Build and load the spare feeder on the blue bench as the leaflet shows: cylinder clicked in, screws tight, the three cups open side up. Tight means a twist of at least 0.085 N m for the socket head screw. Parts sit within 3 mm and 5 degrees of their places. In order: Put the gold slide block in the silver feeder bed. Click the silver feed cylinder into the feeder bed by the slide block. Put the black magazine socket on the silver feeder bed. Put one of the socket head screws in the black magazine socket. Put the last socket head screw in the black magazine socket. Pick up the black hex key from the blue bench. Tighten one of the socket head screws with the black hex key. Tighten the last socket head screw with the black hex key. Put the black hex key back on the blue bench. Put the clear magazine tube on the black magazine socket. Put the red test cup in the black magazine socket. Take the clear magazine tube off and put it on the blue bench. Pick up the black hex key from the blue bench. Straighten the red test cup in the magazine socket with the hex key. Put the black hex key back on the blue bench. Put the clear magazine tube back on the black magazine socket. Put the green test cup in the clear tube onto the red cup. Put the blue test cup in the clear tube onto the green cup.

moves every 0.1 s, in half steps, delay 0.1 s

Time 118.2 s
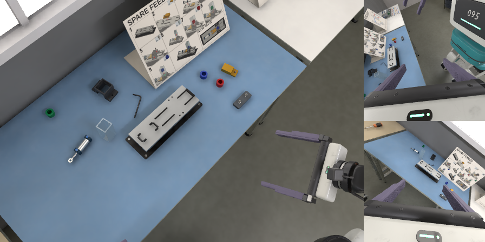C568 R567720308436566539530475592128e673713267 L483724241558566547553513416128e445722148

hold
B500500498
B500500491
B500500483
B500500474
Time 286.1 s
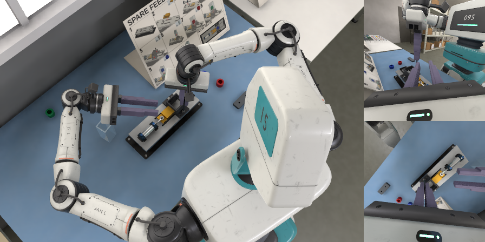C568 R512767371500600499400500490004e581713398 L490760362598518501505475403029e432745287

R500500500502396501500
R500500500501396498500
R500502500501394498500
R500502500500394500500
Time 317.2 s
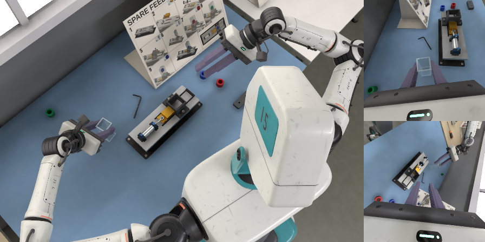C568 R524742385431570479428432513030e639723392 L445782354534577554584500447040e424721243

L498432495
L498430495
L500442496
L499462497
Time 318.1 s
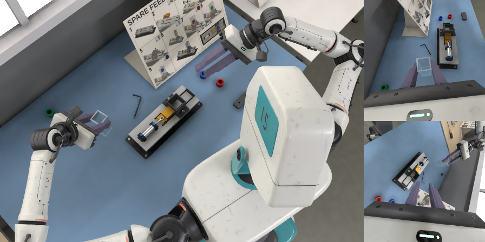C568 R524742385431569479428432513030e639723392 L445766353535577554584500446040e424718242

L552490521500504500500
L574484530499506502500e494486540
L589482535500508500500e493482553
L597482538500508500500e494484562
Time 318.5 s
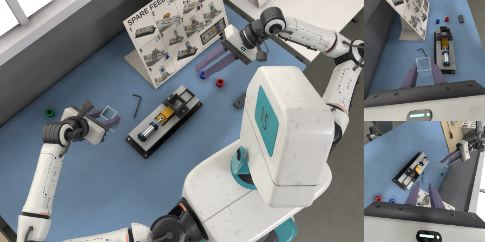C568 R524742385431570479427432513030e639723392 L457763358536577552582500443040e423715250

L599482539500508500500e498482570
L599480539503510499500e501480571
L599480537503510499500
L599480537500508500500
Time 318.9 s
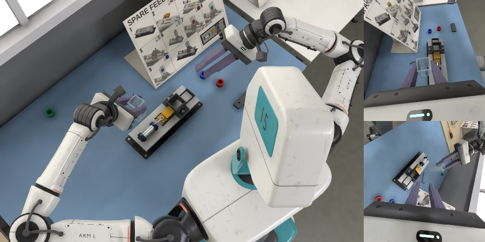C568 R524742385431570479427432513030e639724392 L479759367540577550578500438040e423711267

L599480539500508500500
L593482537501508498500
L584486533501508498500e528476574
L559506524e521488553
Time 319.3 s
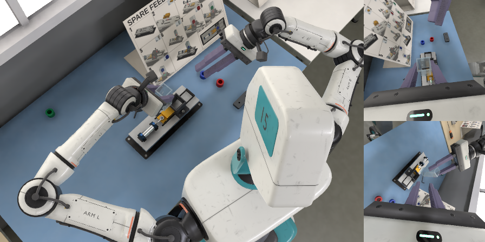C568 R524742385431570479427432513030e639724392 L501756376543577547574499433040e428706286

L534524513503502499500
L513522505503502499500
L502512501
hold
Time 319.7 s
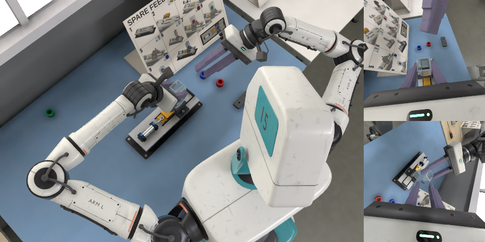C568 R524742385431570479427432513030e639724392 L507759378544577547573500431040e429707289

hold
hold
L497508501
L497516501
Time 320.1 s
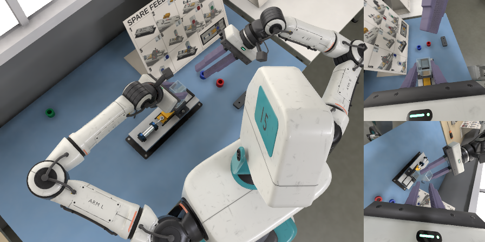C568 R524742385431569479428432513030e639724392 L507760378544577547573500431040e429707289

L497516501
L498512499
L500508500
hold
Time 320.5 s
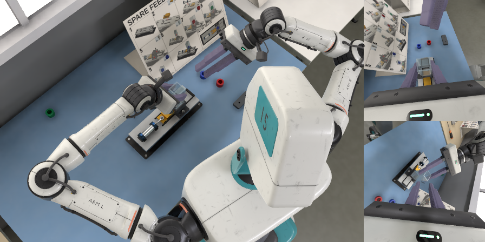C568 R524742385431570479428432513030e639724392 L507763378544577547573500431040e429709289

hold
hold
L500506500
L500514500
hold
